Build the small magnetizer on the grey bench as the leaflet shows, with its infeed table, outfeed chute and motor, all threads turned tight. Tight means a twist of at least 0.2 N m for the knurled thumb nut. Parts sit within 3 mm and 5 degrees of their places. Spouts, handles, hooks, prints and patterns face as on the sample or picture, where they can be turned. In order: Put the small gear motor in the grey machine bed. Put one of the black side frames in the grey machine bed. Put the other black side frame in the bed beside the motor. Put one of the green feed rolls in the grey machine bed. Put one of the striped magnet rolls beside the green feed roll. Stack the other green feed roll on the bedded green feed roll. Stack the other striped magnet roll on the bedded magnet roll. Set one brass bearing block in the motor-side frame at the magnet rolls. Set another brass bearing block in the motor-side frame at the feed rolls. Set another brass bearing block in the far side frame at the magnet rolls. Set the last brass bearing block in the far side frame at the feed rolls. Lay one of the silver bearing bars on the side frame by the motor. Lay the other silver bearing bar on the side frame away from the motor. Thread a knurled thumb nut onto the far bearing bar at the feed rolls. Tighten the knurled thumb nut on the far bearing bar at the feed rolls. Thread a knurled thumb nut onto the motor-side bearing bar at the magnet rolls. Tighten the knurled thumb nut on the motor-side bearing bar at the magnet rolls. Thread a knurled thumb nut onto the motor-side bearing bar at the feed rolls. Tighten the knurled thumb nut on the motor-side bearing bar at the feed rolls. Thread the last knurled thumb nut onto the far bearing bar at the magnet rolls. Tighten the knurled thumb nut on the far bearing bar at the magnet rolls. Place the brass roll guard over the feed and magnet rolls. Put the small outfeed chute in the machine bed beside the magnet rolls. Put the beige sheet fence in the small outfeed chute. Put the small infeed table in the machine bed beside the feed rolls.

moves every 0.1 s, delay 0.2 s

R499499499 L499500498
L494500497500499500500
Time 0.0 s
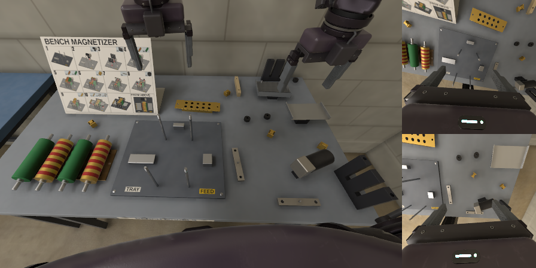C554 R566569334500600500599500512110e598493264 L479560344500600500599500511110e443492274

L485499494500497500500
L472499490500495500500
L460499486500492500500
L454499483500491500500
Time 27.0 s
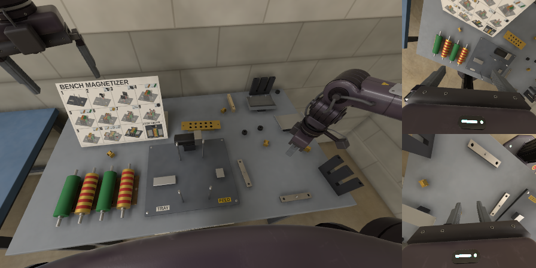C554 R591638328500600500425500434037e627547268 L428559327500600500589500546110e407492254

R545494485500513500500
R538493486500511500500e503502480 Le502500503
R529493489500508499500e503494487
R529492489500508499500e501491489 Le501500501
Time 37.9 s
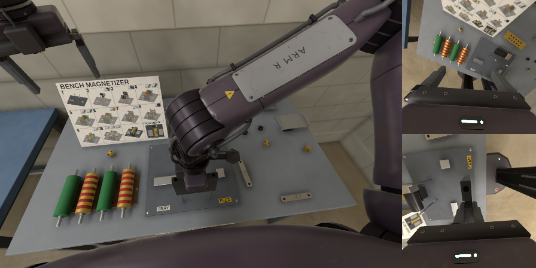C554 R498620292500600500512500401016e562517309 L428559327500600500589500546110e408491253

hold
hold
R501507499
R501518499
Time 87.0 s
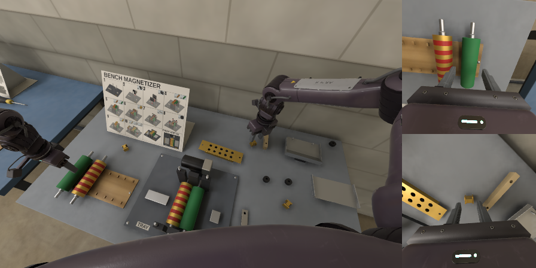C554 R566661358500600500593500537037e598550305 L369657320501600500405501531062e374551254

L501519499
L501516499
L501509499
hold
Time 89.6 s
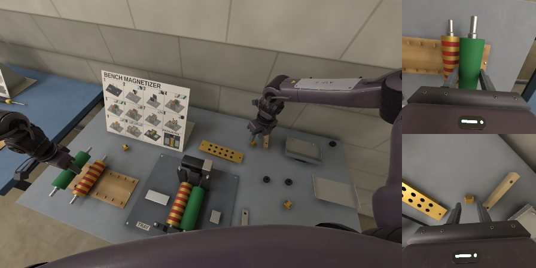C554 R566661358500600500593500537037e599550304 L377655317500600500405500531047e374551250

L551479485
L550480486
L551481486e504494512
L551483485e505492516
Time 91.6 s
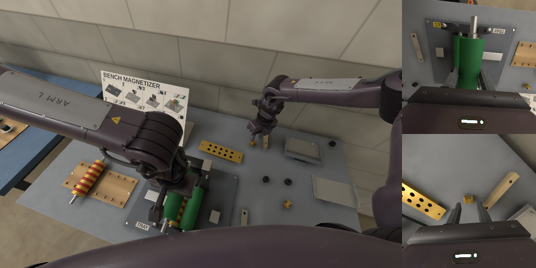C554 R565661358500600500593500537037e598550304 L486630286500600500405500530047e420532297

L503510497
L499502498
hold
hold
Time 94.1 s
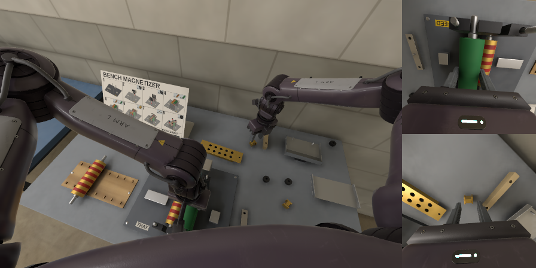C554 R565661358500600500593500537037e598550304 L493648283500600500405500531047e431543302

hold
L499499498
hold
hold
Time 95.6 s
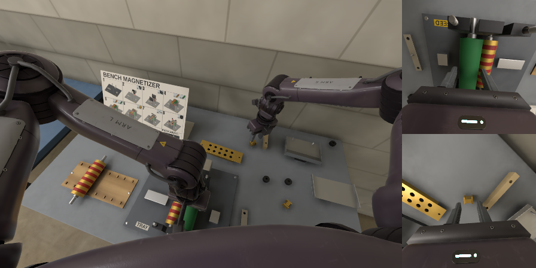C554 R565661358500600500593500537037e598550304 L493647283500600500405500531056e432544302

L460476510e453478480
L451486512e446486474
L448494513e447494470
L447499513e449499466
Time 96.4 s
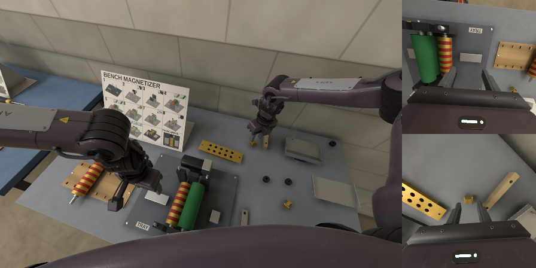C554 R566661358500600500593500537037e598550305 L457635294500600500405501531062e395533281

L447504513e475508463
L447505513e479514466
L448507513e483518470
L449508513
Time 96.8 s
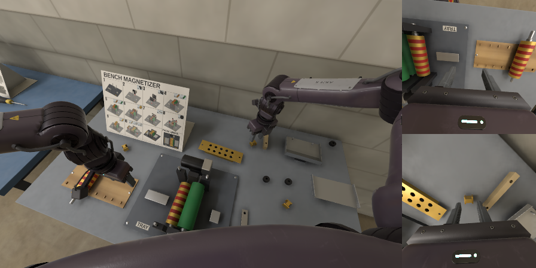C554 R566661358500600500593500537037e598550305 L434637300501600500405501530062e380536263

L449509514
L450510514e494513486
L450511513e497511492
L451515512
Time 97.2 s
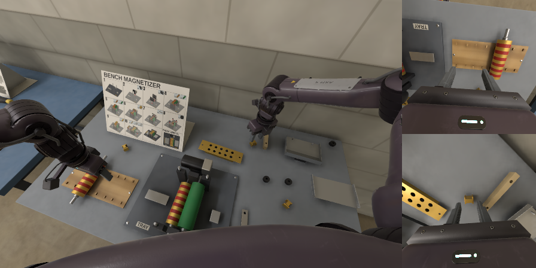C554 R566661358500600500593500537037e598550305 L411641307501600500405501530062e374543251

L453519512e500509503
L463522509e502509508
L478522505e503508511
L491514503e503507510
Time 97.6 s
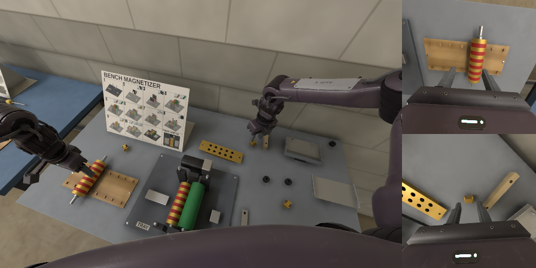C554 R566661358500600500593500537037e598550305 L390649312501600499405501530062e372548247

L499505500e502504506
hold
L501499499
hold
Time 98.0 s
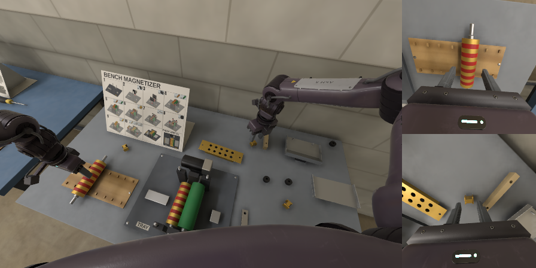C554 R566661358500600500593500537037e598550305 L386655314500600500405500531062e373550249

hold
hold
L502499499
hold
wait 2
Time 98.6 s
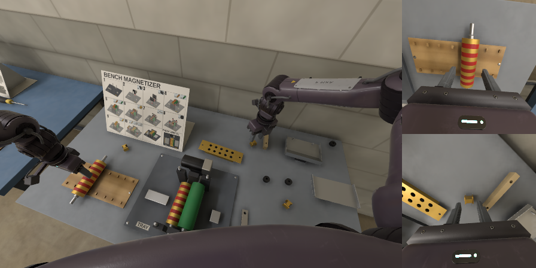C554 R566661358500600500593500537037e598550305 L386655314500600500405500531062e373550249

L501507499
L501515499
L501523499
L501527499
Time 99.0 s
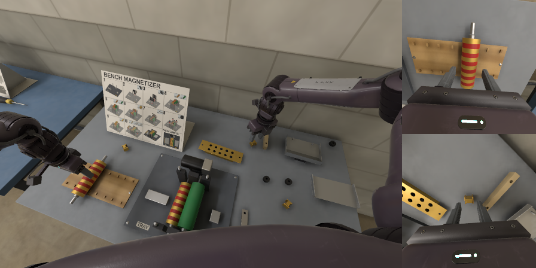C554 R566661358500600500593500537037e598550305 L386657314500600500405500531062e373550250

L500522499
L501514499
L501507499
hold
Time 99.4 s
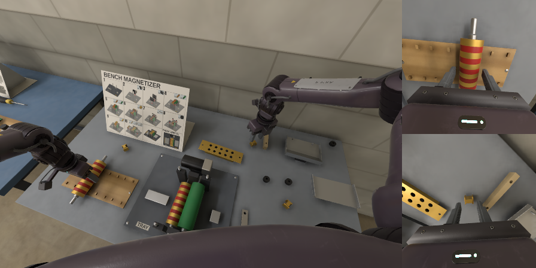C554 R566661358500600500593500537037e598550305 L386667314500600500405500531062e374554254

hold
L501498500500500500460
L501499500500500500460
L500499499500500500460
hold
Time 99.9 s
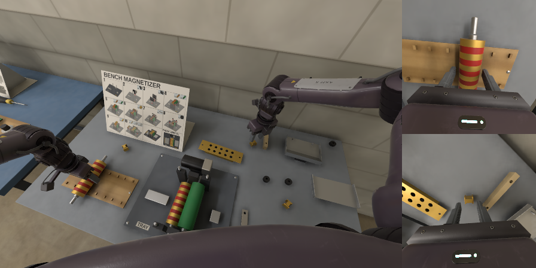C554 R566661358500600500593500537037e598550305 L386669314500600500405500531062e375554255

L501499499500500500460
L501499499500500500490
L501499499500500500490
L501499499500500500490
hold
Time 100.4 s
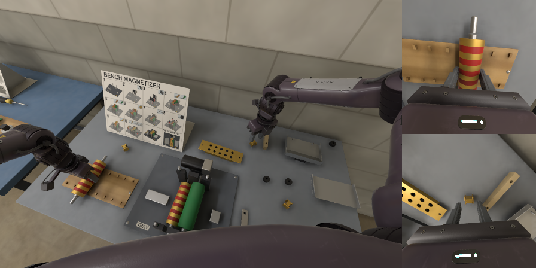C554 R566661358500600500593500537037e598550305 L386669314500600500405500531047e375554255

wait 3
L501489499
L503478498
L512465499500500498500
L523454495499499495500
L535455491498499492500
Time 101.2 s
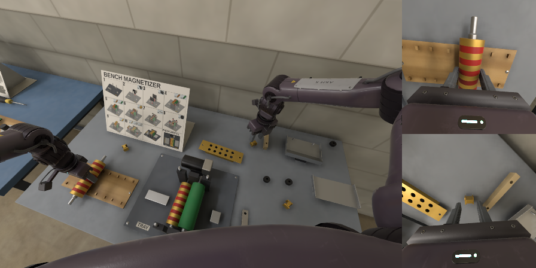C554 R566661358500600500593500537037e599550304 L387666313500600499405501531047e375553252

L542462489498500490500
L546469488497500490500
L547471489497500490500
L548473487497500489500
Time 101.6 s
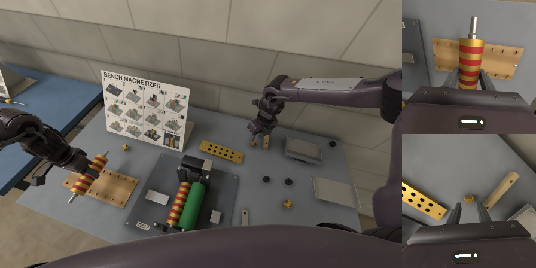C554 R566661358500600500593500537037e599550304 L400650310512599496405512530047e373550247

L549475486497500489500
L551477486497500489500
L551477486497500489500
L550478486497500490500e503496508
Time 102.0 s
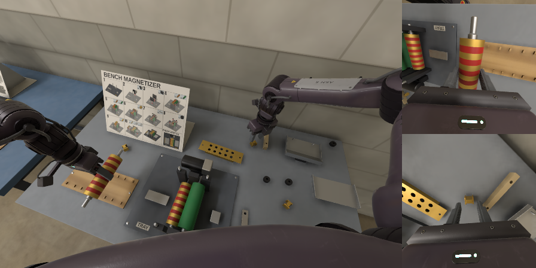C554 R566661358500600500593500537037e599550304 L420640304527596491408528528047e372550246

L551478487497500489500
L550478487497500489500
L550479486497500489500
L551482486497501489500
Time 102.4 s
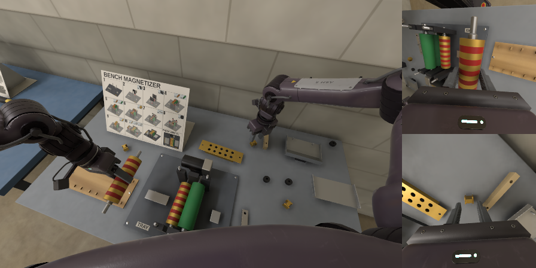C554 R566661358500600500593500537037e599550304 L439633299539591488413541526047e373549248

L552485485497501489500e505500517
L551493485497500489500e506502519
Re498502502 L549501486497500489500
L540513488498501491500
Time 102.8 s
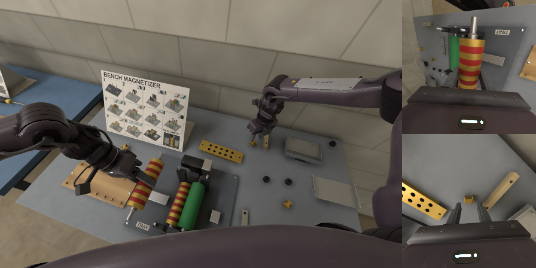C554 R566661358500600500593500537037e599550304 L461627293553583483420555524047e374550253

L529523491499501494500
L516523495499500496500
L506518498e506509511
L501508499e503503506
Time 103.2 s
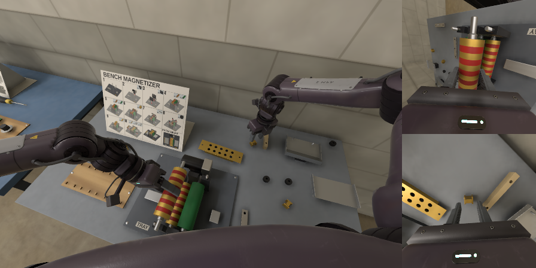C554 R566661358500600500593500537037e598550304 L481633287563575479428566522047e378555262

Le501501502
hold
hold
L500500498500500498500
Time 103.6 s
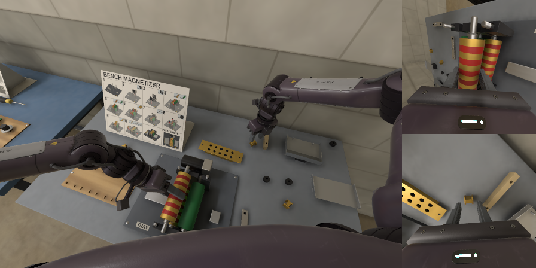C554 R566661358500600500593500537037e598550304 L483640287564574479429567522047e379558265

L500503497500500497500
L499504497
L498502499
L499499499
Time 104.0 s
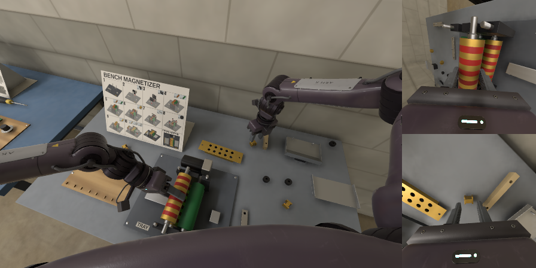C554 R566661358500600500593500537037e598550304 L483641287565573479430568522047e379559264

hold
hold
hold
hold
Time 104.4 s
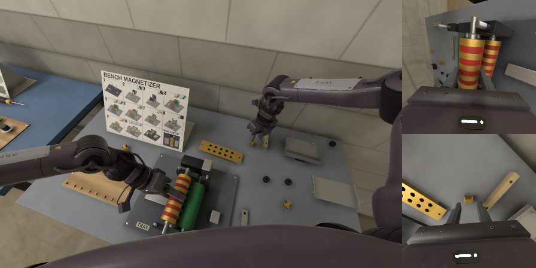C554 R566661358500600500593500537037e598550304 L483643286565573479431569522047e379560264

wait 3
L500501498
L500507498
L500513498
L500515499
L500512499e505505507
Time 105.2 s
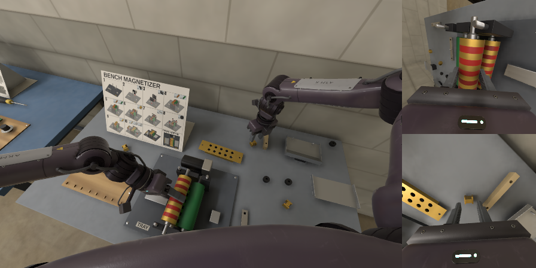C554 R566661358500600500593500537037e598550304 L483645286565573479431568522047e380561265

L500506499500500499500e504502506
L500500499
hold
hold
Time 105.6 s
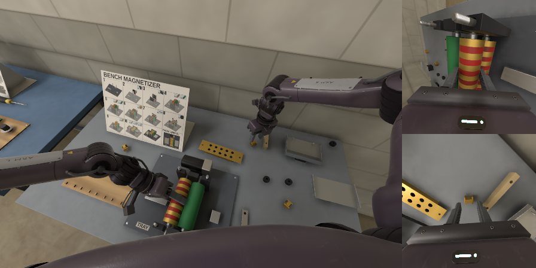C554 R566661358500600500593500537037e599550304 L483652286565573479431569522047e381563267

L501500498500500500510
L501500498500500500508
hold
hold
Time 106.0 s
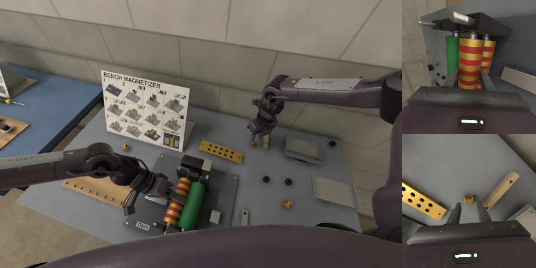C554 R566661358500600500593500537037e599550304 L483652286566573479431569522047e382563267

hold
hold
R500504499500501500500 L495497500
R500513499500502500500 L489490502
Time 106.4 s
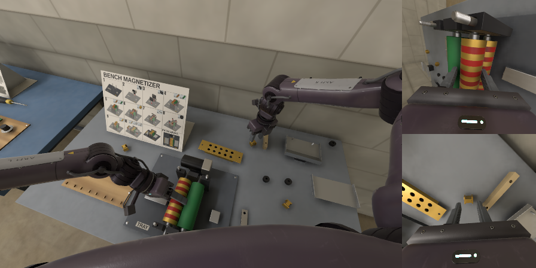C554 R566661358500600500593500537037e598550305 L484652287566572479431569522055e381563268

R500519499500502500500 L488480503
R500518499500502500500 L492471501
R500513499500501500495 L489468503501500503500
L479470507503500509500
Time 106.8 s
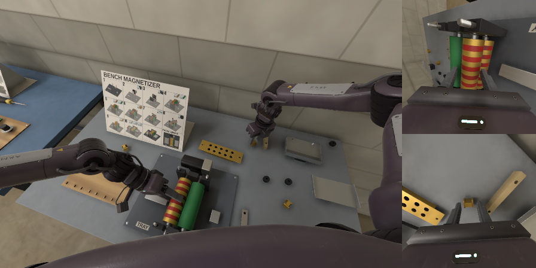C554 R566668358500600499594501535037e597553305 L480646288566572479431569522055e379561264

L468478512505500514500
L458490516505500517500
R500499499501501500495 L452500519505500518500e499485500
L450508521505500518500e500487503
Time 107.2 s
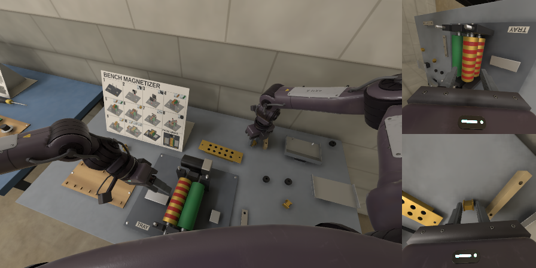C554 R566670359500600499594501534032e596556306 L469635292554583484421556525055e376553259

R500499499500500500495 L451513521506500518500e503493505
L451517520506500518500e504495507
L451518519506500518500
L452517519506500518500
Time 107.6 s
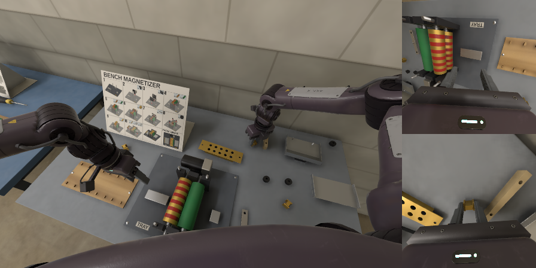C554 R566670358500600500594500533025e596556306 L450638300533594490411535528055e376548258

R501499498500500500495 L458514516505500517500
L468511512503500513500
R500499499 L481507506502500508500
L492502502
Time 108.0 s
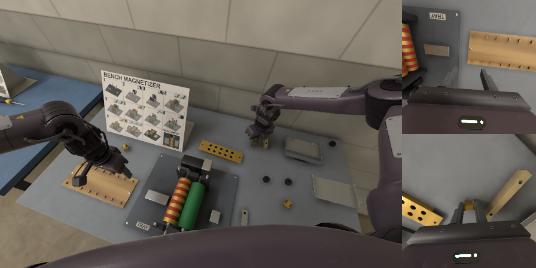C554 R566670358500600500594500533025e596556306 L428646309506600499405506530055e377548261

hold
hold
hold
R500489499
R499478498500499500500
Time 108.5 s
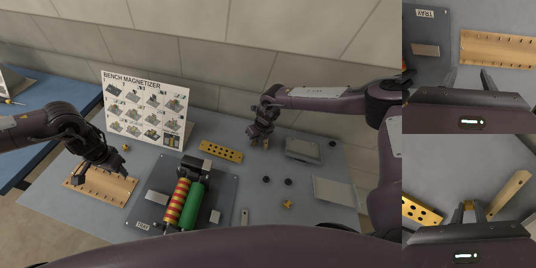C554 R566670358500600500594500534025e596556306 L425647311501600500405501530055e378548262

R491470493500496500500
R483466486500493500500
R473466481500490500500
R467469477500488500500e497484501
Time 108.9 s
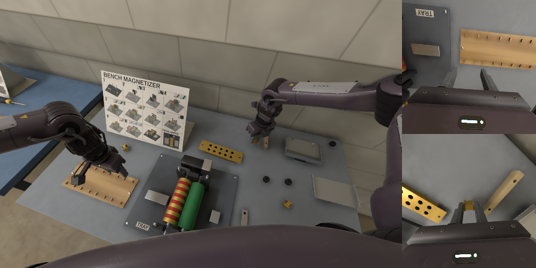C554 R564662357500600500593501536025e598552304 L425647311501600500405501530055e377548261

R464473475500487500500e491483504
R462475474500486500500 L500500499
R462476473499486500500
R461477473500486500500
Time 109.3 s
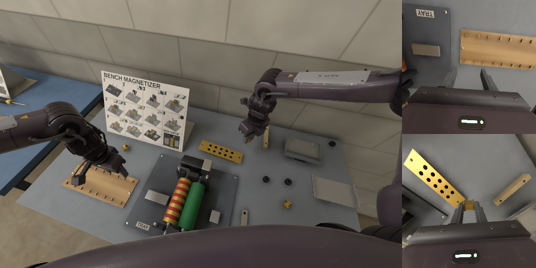C554 R550649348500600500586500552025e599544304 L425647311501600500405501530055e378548262

R462479473500486500500
R461480473500487500500
R461481472499487500500e476488510
R460482472499487500500e471489511
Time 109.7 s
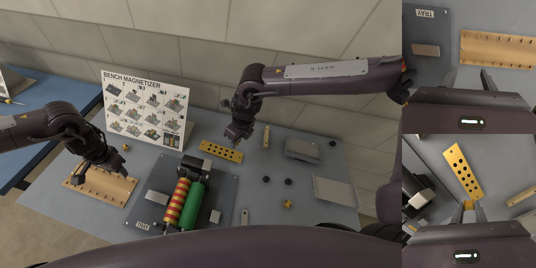C554 R533639337500600500572500569025e594539306 L425647311501600500405501530055e378548262

R459484473500487500500e470489510
R459486472500486500500
R459488472500486500500
R459493472500487501500e460489506
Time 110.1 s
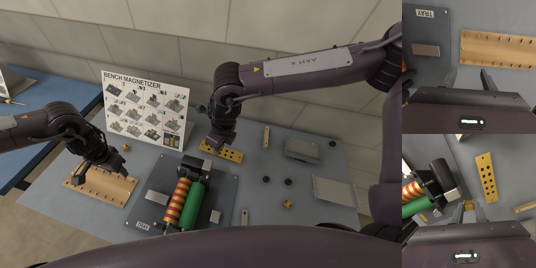C554 R515631325500600500557500582025e582534311 L425647311501600500405501530055e378548262

R460502474500487501500e456489504
R464510477500488500500e457499504
R475516484500491500500e469508504
R487517492500495501500e483511503
